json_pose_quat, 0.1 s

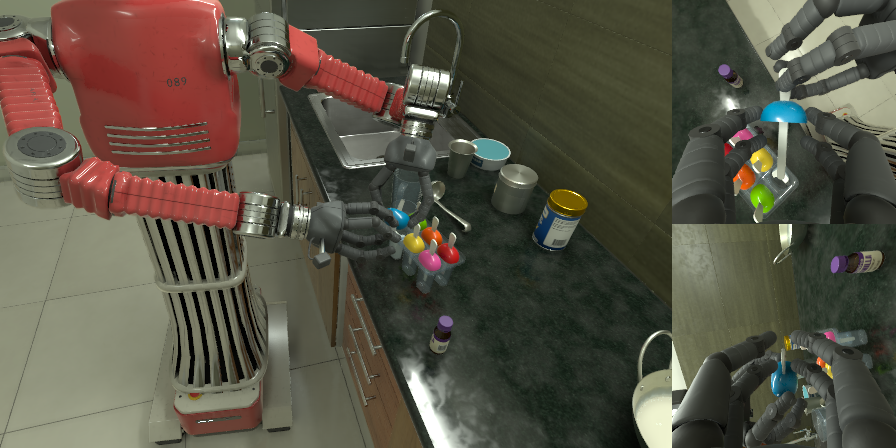R 410 439 1082, 10 98 -19, -10 -18 -98, 14, tips 18 -15 146, 18 15 147, -18 15 147, -18 -15 147. L 352 468 1080, 42 -21 -88, -41 -91 3, 44, tips 18 30 147, 18 -30 147, -18 -28 147, -18 28 146. Camera 957 257 1591, -75 12 -65, 13 99 3
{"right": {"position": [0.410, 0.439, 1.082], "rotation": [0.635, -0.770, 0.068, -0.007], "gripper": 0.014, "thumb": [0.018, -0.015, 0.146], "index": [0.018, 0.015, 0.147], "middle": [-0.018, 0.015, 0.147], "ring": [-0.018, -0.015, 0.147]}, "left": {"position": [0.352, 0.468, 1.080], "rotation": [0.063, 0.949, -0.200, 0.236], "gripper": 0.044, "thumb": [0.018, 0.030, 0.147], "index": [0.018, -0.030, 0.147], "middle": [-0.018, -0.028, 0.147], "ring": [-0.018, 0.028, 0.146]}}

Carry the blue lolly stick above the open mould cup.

{"right": {"position": [0.410, 0.440, 1.082], "gripper": 0.006, "thumb": [0.018, -0.011, 0.146], "index": [0.018, 0.010, 0.147], "middle": [-0.018, 0.010, 0.147], "ring": [-0.018, -0.010, 0.147]}, "left": {"gripper": 0.029, "thumb": [0.018, 0.027, 0.146], "index": [0.018, -0.028, 0.147]}}
